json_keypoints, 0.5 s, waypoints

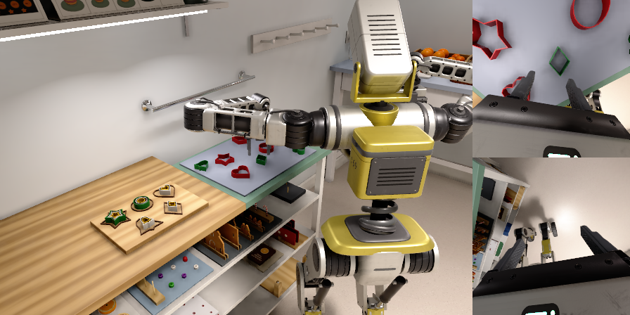R 336 -224 201, 0 0 -100, 0 -100 0, 110. L 376 298 72, 12 0 -99, -2 -100 0, 63. Base. Camera -902 410 722, 88 -2 -47, -3 -100 -3
{"right": {"points": [336.2, -223.6, 321.3, 336.3, -158.6, 201.2, 336.1, -288.6, 201.3]}, "left": {"points": [361.5, 298.4, 190.6, 375.2, 256.6, 71.6, 376.7, 339.4, 71.4]}, "base": [0.0, 0.0, 0.000]}

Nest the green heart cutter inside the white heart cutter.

{"right": {"points": [336.3, -223.8, 321.0, 336.3, -158.7, 201.1, 336.1, -288.7, 201.0]}, "left": {"points": [483.4, 128.6, 185.0, 476.6, 87.4, 65.2, 494.0, 168.4, 64.9]}, "base": [-0.1, 0.0, 0.000]}
